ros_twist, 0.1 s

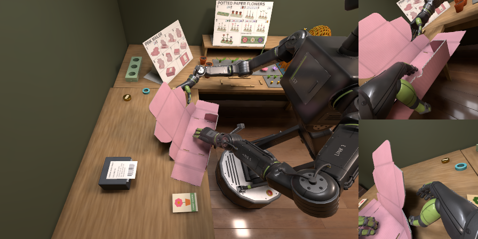R 584 -153 841, 0 87 -49, 100 -1 -3, 61, tips 15 9 124, 21 85 126, 4 85 126, -12 85 122, -27 88 109. L 454 74 791, -1 -19 -98, -69 71 -13, 96, tips 16 9 123, 21 -106 124, 4 -106 125, -13 -107 122, -28 -104 102. Base. Camera 619 548 1533, -2 -63 -77, -100 0 2

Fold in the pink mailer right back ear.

right_twist: {linear: {x: -0.028, y: -0.007, z: -0.008}, angular: {x: -0.03, y: 0.03, z: -0.27}}
right_gripper: {position: 0.056}
right_thumb: {thumb_x: 0.000, thumb_y: -0.034, thumb_z: 0.000}
right_index: {index_x: 0.000, index_y: 0.032, index_z: -0.001}
right_middle: {middle_x: 0.000, middle_y: 0.047, middle_z: 0.000}
right_ring: {ring_x: 0.000, ring_y: 0.000, ring_z: 0.000}
right_little: {little_x: 0.005, little_y: -0.017, little_z: -0.010}
left_twist: {linear: {x: -0.002, y: -0.001, z: -0.011}, angular: {x: 0.00, y: 0.00, z: 0.00}}
left_gripper: {position: 0.085}
left_thumb: {thumb_x: 0.000, thumb_y: 0.000, thumb_z: 0.000}
left_index: {index_x: 0.000, index_y: 0.000, index_z: 0.000}
left_middle: {middle_x: 0.000, middle_y: 0.000, middle_z: 0.000}
left_ring: {ring_x: 0.000, ring_y: 0.000, ring_z: 0.000}
left_little: {little_x: 0.000, little_y: 0.000, little_z: 0.000}
cmd_vel: {linear: {x: 0.000, y: 0.000}, angular: {z: 0.00}}
